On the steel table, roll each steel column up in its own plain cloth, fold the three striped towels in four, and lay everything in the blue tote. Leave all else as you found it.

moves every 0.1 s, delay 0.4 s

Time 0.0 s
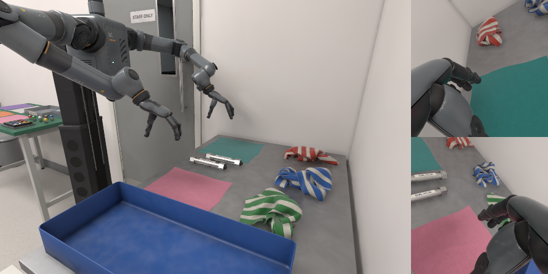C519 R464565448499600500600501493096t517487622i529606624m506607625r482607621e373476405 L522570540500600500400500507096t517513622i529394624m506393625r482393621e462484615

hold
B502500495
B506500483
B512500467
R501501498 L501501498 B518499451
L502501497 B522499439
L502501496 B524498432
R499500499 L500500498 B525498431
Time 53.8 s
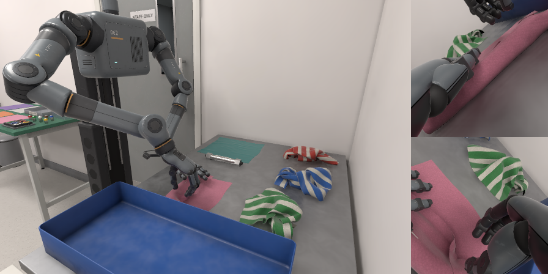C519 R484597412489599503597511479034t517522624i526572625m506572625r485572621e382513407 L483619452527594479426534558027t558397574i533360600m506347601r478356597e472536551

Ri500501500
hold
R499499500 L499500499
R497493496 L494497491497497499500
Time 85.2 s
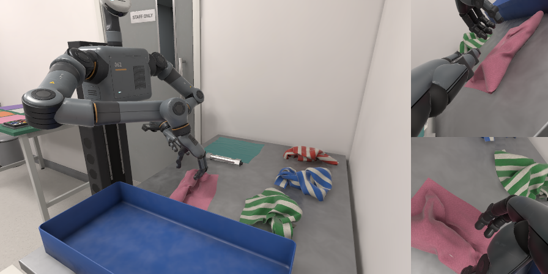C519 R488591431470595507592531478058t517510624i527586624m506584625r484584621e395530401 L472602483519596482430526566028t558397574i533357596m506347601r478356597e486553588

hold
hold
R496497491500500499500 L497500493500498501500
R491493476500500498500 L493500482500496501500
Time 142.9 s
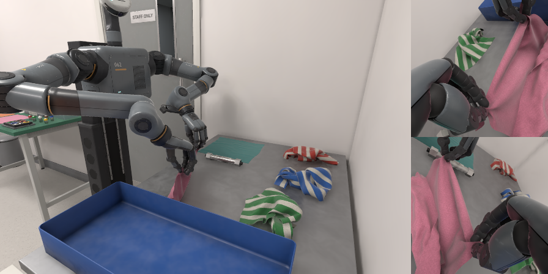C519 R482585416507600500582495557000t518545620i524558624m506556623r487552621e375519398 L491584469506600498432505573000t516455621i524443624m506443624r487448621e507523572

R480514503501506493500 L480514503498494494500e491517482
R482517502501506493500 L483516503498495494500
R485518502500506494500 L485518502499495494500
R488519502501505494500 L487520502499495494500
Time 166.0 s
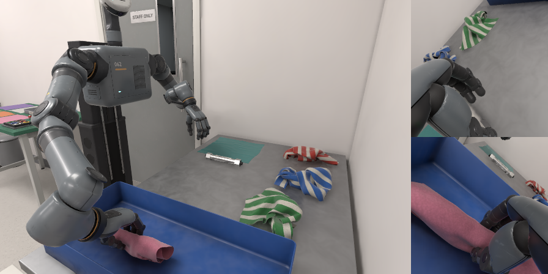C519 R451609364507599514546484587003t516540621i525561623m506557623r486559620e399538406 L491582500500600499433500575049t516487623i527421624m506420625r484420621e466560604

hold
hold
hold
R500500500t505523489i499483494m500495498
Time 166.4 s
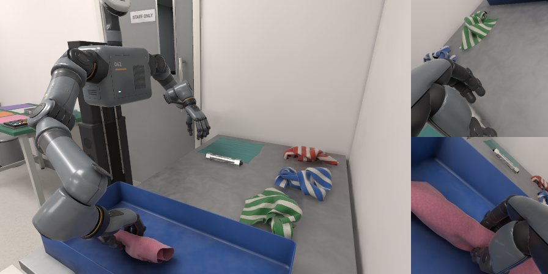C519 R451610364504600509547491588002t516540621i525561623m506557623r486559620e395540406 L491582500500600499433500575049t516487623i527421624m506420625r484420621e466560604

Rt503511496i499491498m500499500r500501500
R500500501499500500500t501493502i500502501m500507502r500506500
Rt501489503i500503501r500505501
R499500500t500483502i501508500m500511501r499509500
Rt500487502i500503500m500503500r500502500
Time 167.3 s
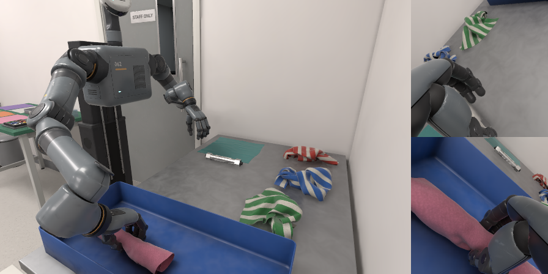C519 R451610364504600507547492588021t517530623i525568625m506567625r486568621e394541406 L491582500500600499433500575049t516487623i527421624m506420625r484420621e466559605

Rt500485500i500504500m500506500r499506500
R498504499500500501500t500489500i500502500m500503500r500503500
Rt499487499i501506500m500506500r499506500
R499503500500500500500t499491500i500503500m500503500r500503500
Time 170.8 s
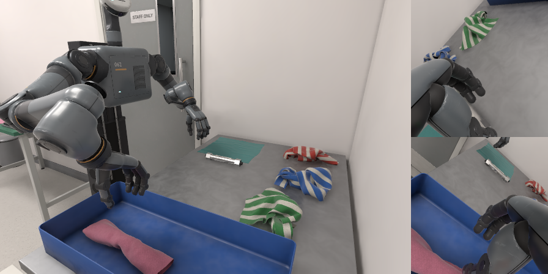C519 R453576367500600500547500588049t517514624i527580625m506580625r484580621e380534402 L491582500500600499433500575049t516487623i527421624m506420625r484420621e466560604

R500500500 L515503496500513500500t500499500
L516504496500514500500
L515505497500514500500r500501500
L514504497500514499500
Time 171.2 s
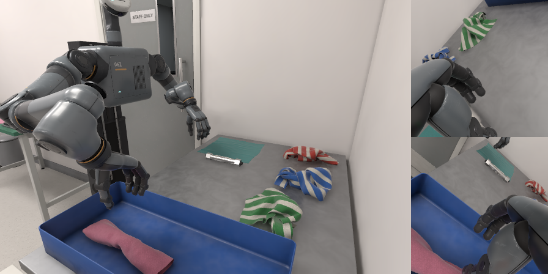C519 R453576367500600500547500588050t517514624i527580625m506580625r484580621e381534402 L492582499500600499436500577049t516487623i527421624m506420625r484420621e466559604

L514505497500513499500m500501500
L514505497500513500500
L514506497499514500500i500501500
L513506498499514500500
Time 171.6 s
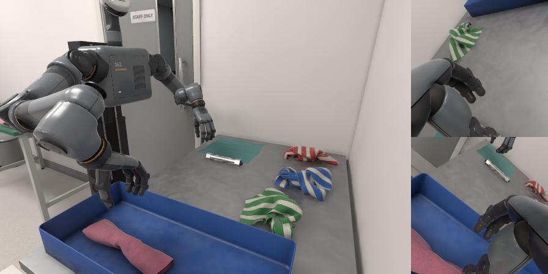C519 R453576367500600500547500588050t517514624i527580625m506580625r484580621e380534402 L500584497500600500456500590049t516486623i527421624m506420625r484420621e473554606

L513506498500513500500t500499500r500501500
L512506498500513500500
L511506498500514500500m500501500
L511507499500514500500
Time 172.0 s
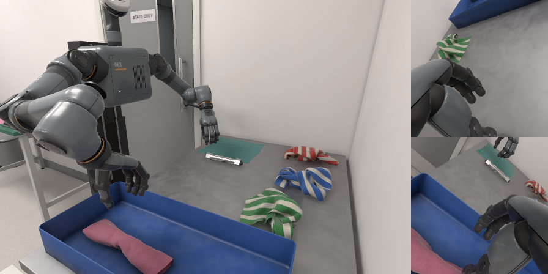C519 R453576367500600500547500588050t517514624i527580625m506580625r484580621e380534402 L506587496500600500476500597048t516486623i526421624m506421625r485421621e478549606

L511508500500513500500
L511508500500513500500
L511508500500513500500
L510509499500513500500
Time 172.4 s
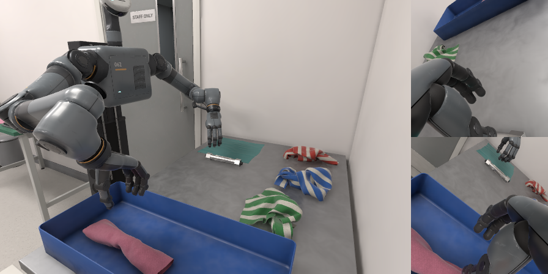C519 R453576367500600500547500588050t517514624i527580625m506580625r484580621e380534402 L511590495500600500496500600047t517485624i526422624m506422625r485421621e483545604

L509510500500513500500
L509510500500512500500
L509510501500512500500
L509512501500513500500
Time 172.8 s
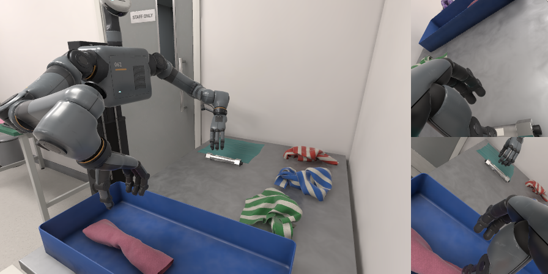C519 R453576367500600500547500588050t517514624i527580625m506580625r484580621e380534402 L515593496500600500514500599047t517485624i526422624m506422625r485421621e486543602

L509512501500513500500
L508512501500513500500
L506509501500510500500
hold
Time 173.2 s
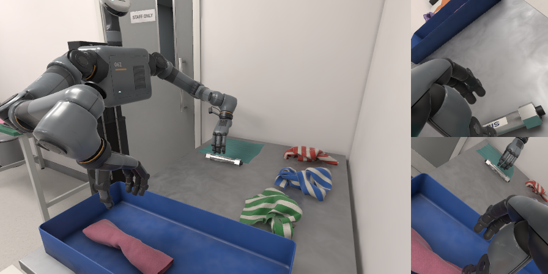C519 R453576367500600500547500588050t517514624i527580625m506580625r484580621e380534402 L519598496500600500532500595047t517485624i526422624m506422625r485421621e489543597

L500501501500501500500
hold
hold
L500504500
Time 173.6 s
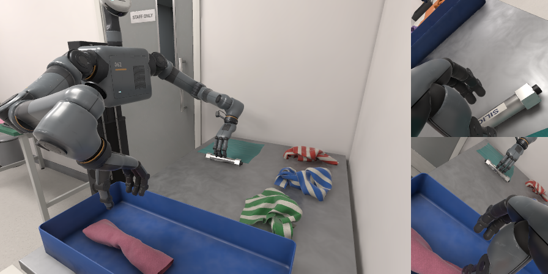C519 R453577367500600500547500588050t517514624i527580625m506580625r484580621e380534402 L522602496500600500547500588047t517485624i526422624m506422625r485421621e492544592

L500509500
L499511500
L500510501
L500510501
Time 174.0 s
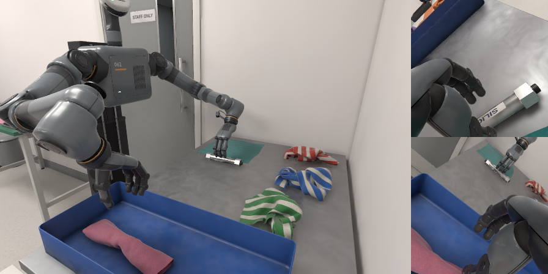C519 R453576367500600500547500588050t517514624i527580625m506580625r484580621e380534402 L522603496500600500548500588047t517485624i526422624m506422625r485421621e492544592

L499510500
L499510500
L500509500
L500505501
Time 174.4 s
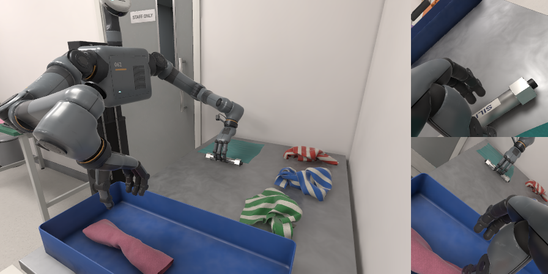C519 R453576367500600500547500588050t517514624i527580625m506580625r484580621e380534402 L522607496500600500548500588047t517485624i526422624m506422625r485421621e491545591

hold
hold
L500501500
Lt500497500i500502500m500503500r500503500
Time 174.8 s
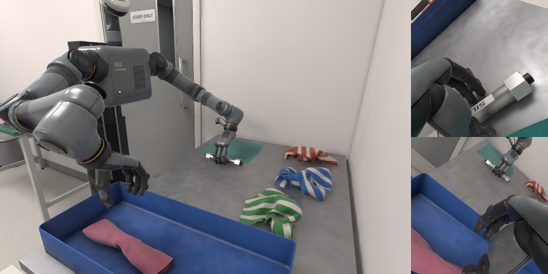C519 R453576367500600500547500588050t517514624i527580625m506580625r484580621e380534402 L521611496500600500548500588047t516485623i526422624m506422625r485421621e490547590

Lt501494499i500503500m500502499
Lt502480497i499510499m500506499
Lt503469492i499517497m500509498
Lt502475493m500509498r501506500
Lt502475490i499515496m500510497r501508500
Lt502479492m500507498
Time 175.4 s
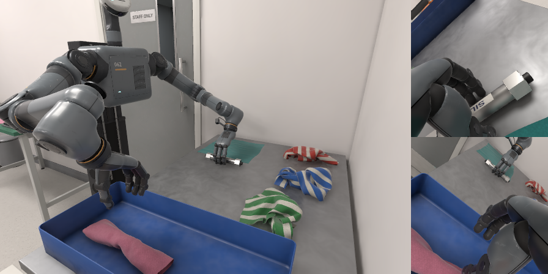C519 R453576367500600500547500588050t517514624i527580625m506580625r484580621e380534402 L521611497500600500548500588037t517479623i526425624m506425624r485424621e490547590

Lt503477491i499518495m500510498r501506500
Lt503476491i499518495m500511498r500506498
Lt504474490i498519495r500506498
Lt504473488m500511497r500506498
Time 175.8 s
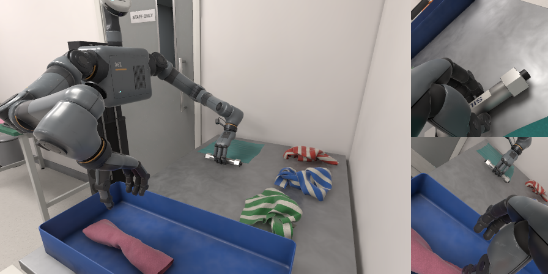C519 R453576367500600500547500588050t517514624i527580625m506580625r484580621e380534402 L521611497500600500548500588018t517466620i525432623m506431623r485430621e490547590

L500499501t504472488r500504499
L500495501501500499500
L500491501502500499500
L501488501502500499500
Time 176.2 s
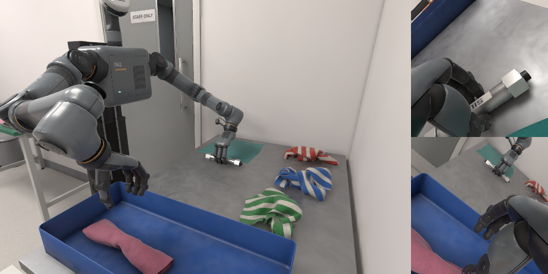C519 R453576367500600500547500588050t517514624i527580625m506580625r484580621e380534402 L521611496500600500548500588017t517467622i525434624m506433624r486432621e490547590

L501488502502500498500
L500489503
L500491504502500499500
L502493507503500498500
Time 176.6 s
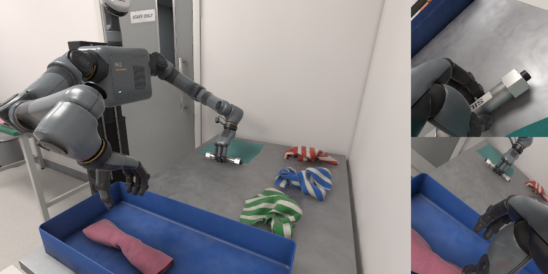C519 R453577367499600500547500588050t517514624i527580625m506580625r484580621e380534402 L522609497501600502548498588017t517467622i525434624m506433624r486432621e491546591

L503493508504500497500
L504494512504500498500
L505495515504500498500
L506496519504500497500
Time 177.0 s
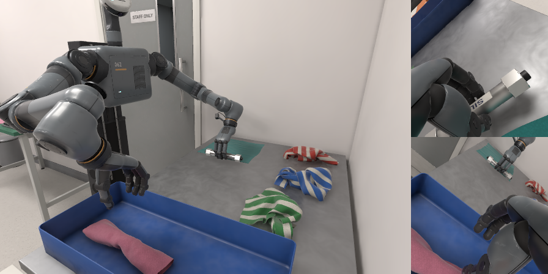C519 R453576367500600500547500588050t517514624i527580625m506580625r484580621e380534402 L522606499503600505547494588017t517467622i525434624m506433624r486432621e492544592

L508496522505500497500t505471487
L509497524505500497500
L509497523504500498500
L505498514502500499500
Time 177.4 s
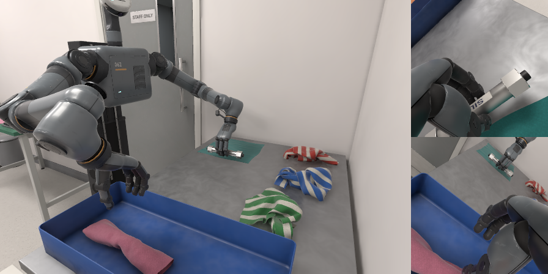C519 R453577367499600500547500588050t517514624i527580625m506580625r484580621e380534402 L524604506507599512547486587017t517467622i525434624m506433624r486432621e492541596

L502498505
hold
hold
L499504503
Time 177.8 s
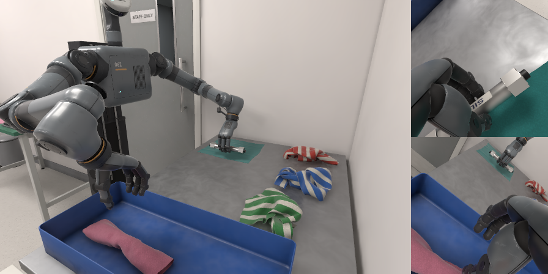C519 R453576367500600500547500588050t517514624i527580625m506580625r484580621e380534402 L528603515510598517546480586017t518467622i525434624m506434624r486433621e492538599

L499509506
L499510506
L499508504
L499507502
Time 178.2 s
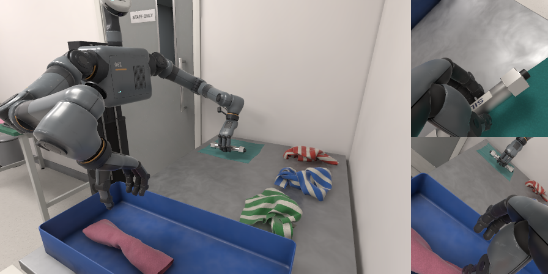C519 R453577367500600500547500588050t517514624i527580625m506580625r484580621e380534402 L528604515510598518547480586017t518467622i525434624m506434624r486433621e491538600

L499506501
L499505500
L499503500
L499501500
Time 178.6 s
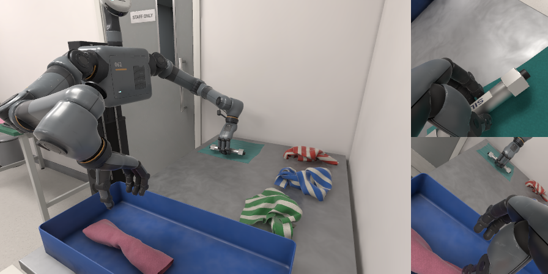C519 R453576367500600500547500588050t517514624i527580625m506580625r484580621e380534402 L528608517510598518547480586017t518467622i525434624m506434624r486433621e490539601

Lt503470487i498520493m500512496r500505499
L500500500
hold
L500500499
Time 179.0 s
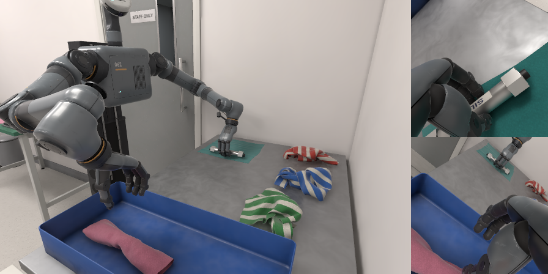C519 R453576367500600500547500588050t517514624i527580625m506580625r484580621e380534402 L528610517510598518547480586017t518467622i525434624m506434624r486433621e490540601

L498500497
L496500494
L495499491
L494499490
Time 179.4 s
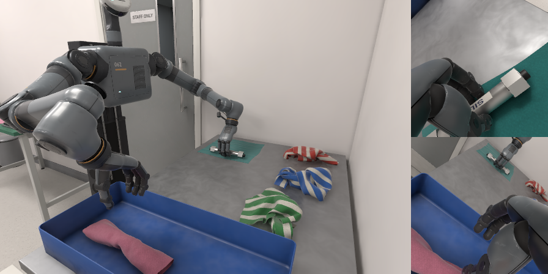C519 R453576367500600500547500588050t517514624i527580625m506580625r484580621e380534402 L528610517509598517547480586017t518468622i525434624m506434625r486433621e490540600

L493499488
L492499486500500499500
L492500485
L491500484
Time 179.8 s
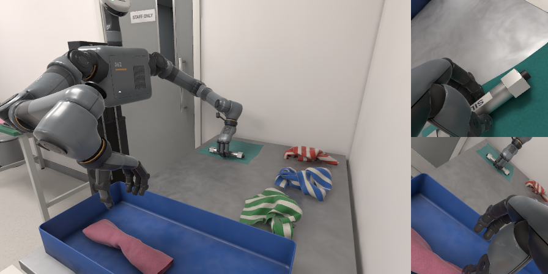C519 R453576367500600500547500588050t517514624i527580625m506580625r484580621e380534402 L526610514509598518547480586017t518468622i525435624m506435624r486434621e490541599

L490500483
L489500481
L488500479
L487500478500500500500
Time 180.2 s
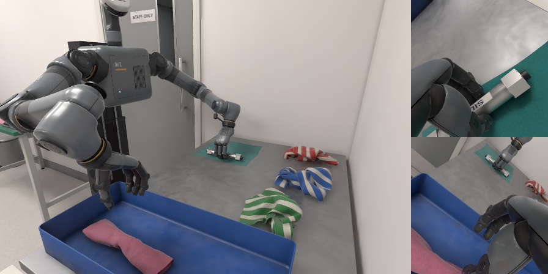C519 R453576367500600500547500588050t517514624i527580625m506580625r484580621e380534402 L522610507510598518546480586017t518468622i525435624m506435624r486434621e491543595

L487500477
L486500475
L485500473t504468486m500512496r500505498
L485500474
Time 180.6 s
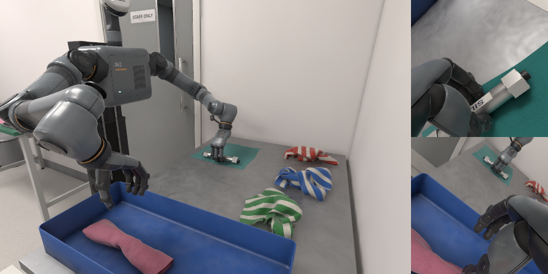C519 R453576367500600500547500588050t517514624i527580625m506580625r484580621e380534402 L518610500510598518547480586017t518468622i525435624m506435624r486434621e492545591

L491500484
L497500495
hold
hold
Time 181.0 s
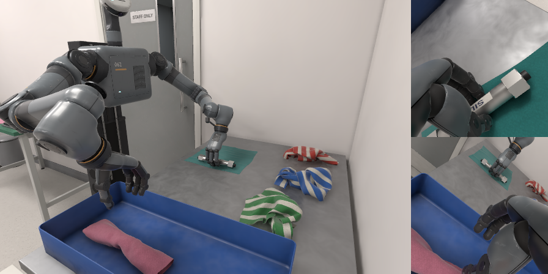C519 R453576367500600500547500588050t517514624i527580625m506580625r484580621e380534402 L512610489510598518547480586017t518468623i525435624m506435625r486434621e492548583

R507500506500505500500 L492500486
R515500511500510500500t500501500r500499500 L484500472
R518500513500512499500i500499500 L481500467
R518500512500512499500 L483500469
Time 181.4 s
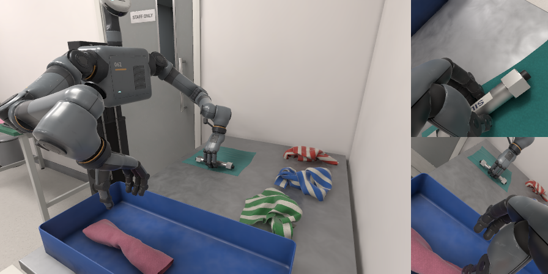C519 R453576367500600500547500588050t517514624i527580625m506580625r484580621e380534402 L511610486510598518546480586017t518468623i525435624m506435625r486434621e492549580

R517500513500511500500m500499500 L484500471
R517499513500511500500r500499500 L485500473
R516500512500512500500i500499500 L486500475
R516500511500512500500 L486500475
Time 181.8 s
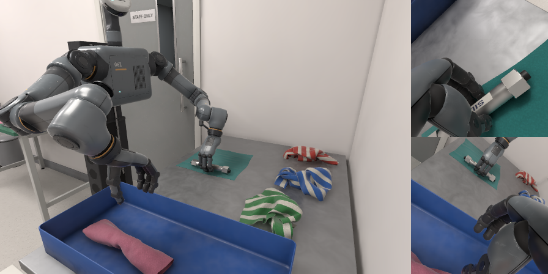C519 R459576372500600500559500581049t517514624i527580625m506580625r484580621e379536403 L505610475510598518546480586017t518469623i525436624m506436625r486435620e492550573

R516500511500511499500t500505500i500497500m500499500 L486500476
R516500511500511499500t500501500i500499500m500499500 L487499478
R516500511500512500500 L489499480
R516499511500512500500t500499500m500499500r500499500 L490500481
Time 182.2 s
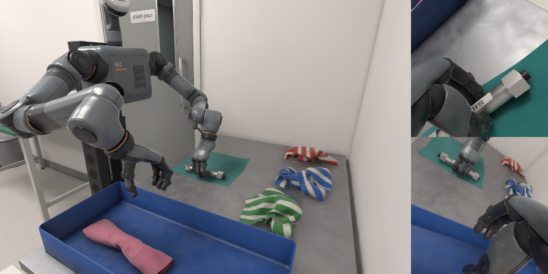C519 R467576377499600500574501568048t517514624i526579625m506579625r485579621e378539404 L498610462510598518546479586017t518469623i525436624m506436625r486435620e491552559

R515499510500511499500 L490499482
R515500510500511499500 L490499484
R515501510500510500500 L492499485
R514501509500509500500 L493499486
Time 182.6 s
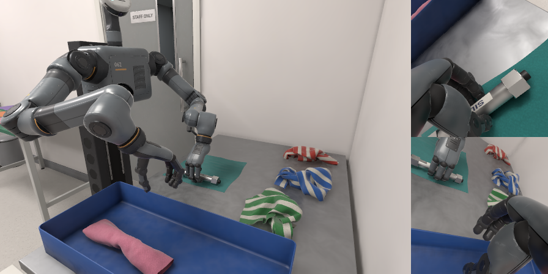C519 R474576382499600500584500554045t517516624i526578625m506578625r485579621e378541406 L493610453510598518546479586017t518469623i525436624m506436625r486435620e490552551

R514502509500509500500 L494499488
R513503508500509499500 L494499490
R508502505 L496499495
R502500502500502500500
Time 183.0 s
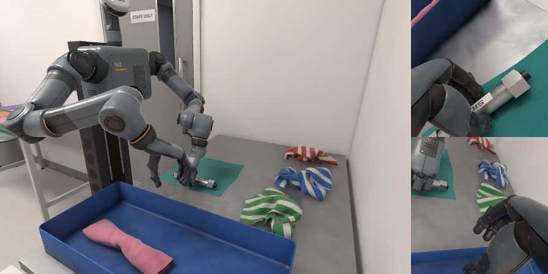C519 R480577386500600500591500542045t517516624i526578625m506578625r485578621e379543407 L490610447510598518546479586017t518469623i525435624m506436625r486435620e488551546

hold
hold
L500496501
R500500500 L501493502499500500500
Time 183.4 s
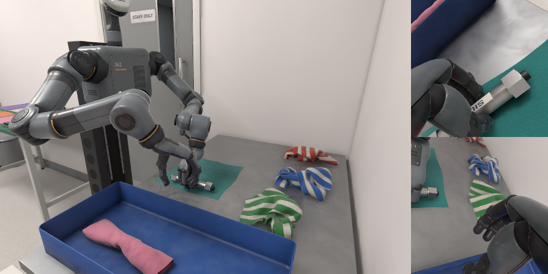C519 R484578388500600500595500533045t517516624i526578625m506578625r485578621e380545408 L488610443510598518546479586017t518469623i525435624m506436625r486435620e487551542

L501492502
L502493504498500501500
L504495509497500502500e506500514
L508497515495500503500
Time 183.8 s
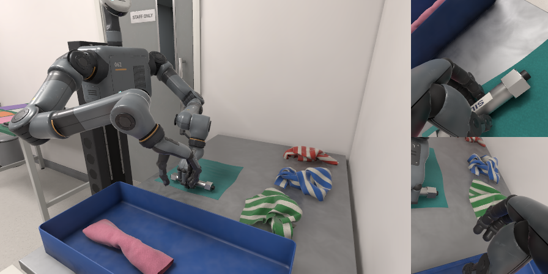C519 R484578388500600500595500532045t517516624i526578625m506578625r485578621e380545408 L488610444510598518546480586017t518469623i525435624m506435625r486435620e487551542

L511497521494500503500
L513496525494500503500
L512497524494500503500
L510499520494500503500
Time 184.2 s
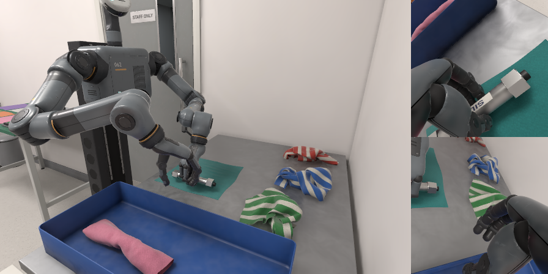C519 R484578388500600500595500532045t517516624i526578625m506578625r485578621e381545408 L489608446508599514547484587017t518469623i525435624m506435625r486435620e489551546

L507500514496500503500
L504501509497500502500
L503501505498500501500
L503504505499500501500
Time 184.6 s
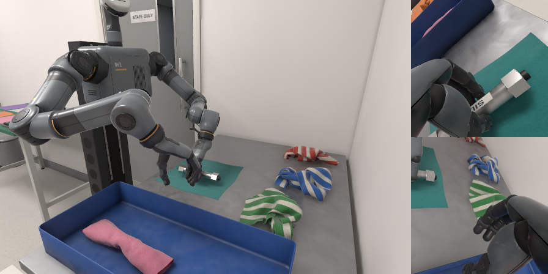C519 R484578389500600500595500532045t517516624i526578625m506578625r485578621e381545408 L495607457503600503547496588017t518469623i525435624m506436625r486435620e490554562

L502505504498500501500
L501505503498500501500
hold
hold
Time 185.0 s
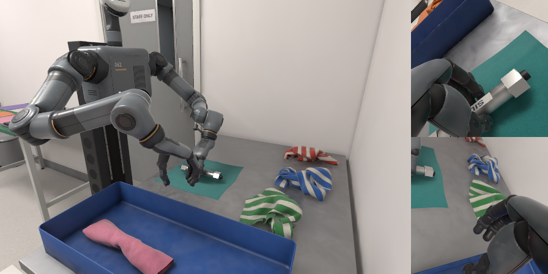C519 R484578388500600500595500532045t517516624i526578625m506578625r485578621e381545408 L496608460500600500547500588017t518469623i525435624m506436625r486435620e490554566

hold
hold
L500500501t502474491i499515496m500509497r500503499
Lt501491498i500505499m500503499r500501500
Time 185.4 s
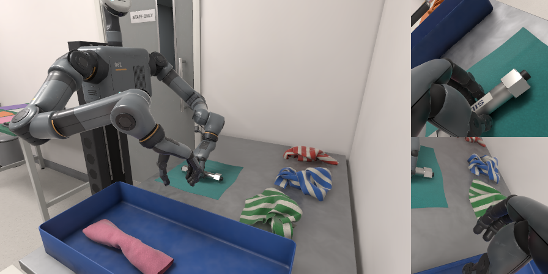C519 R484578388500600500595500532045t517516624i526578625m506578625r485578621e381545408 L497610460499600498547502588017t518469623i525435624m506436625r486435620e489555567

Lt500501500i500499500m500499500r500499500
hold
Lt500501499i500499499m500498499r500498500
hold
Lt500501500i500498500m500497500r500497500
L500500500t500502499i500497500r500498500
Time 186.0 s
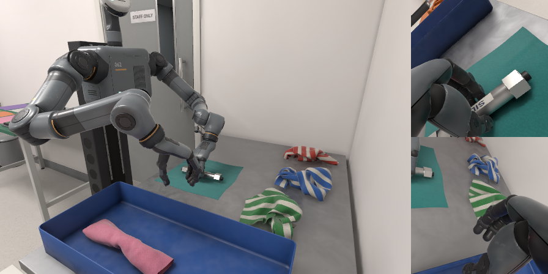C519 R484578388500600500595500532045t517516624i526578625m506578625r485578621e381545408 L497610461499600498547502588019t518470623i525434625m506435625r486434621e489555567

Lt500505500i500495500m500496500r500497500
Lt500506500i500496500m500497500
Lt499505501i500497501m500497500r500497500
Lt499505501i500498501m500496500r500496500
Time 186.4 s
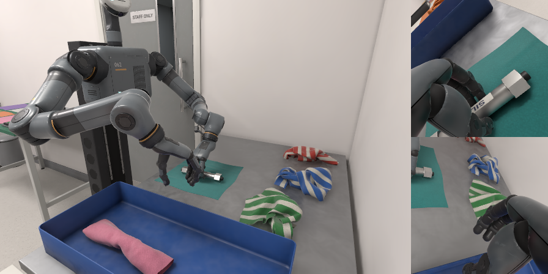C519 R484578389500600500595500532045t517516624i526578625m506578625r485578621e381545408 L497610461500600498547502588023t518472623i525432624m506432624r486432621e489555567

hold
Li500499500
Lt500502500i500498500m500498500r500498500
Lt500503500i500497500m500497500r500497500
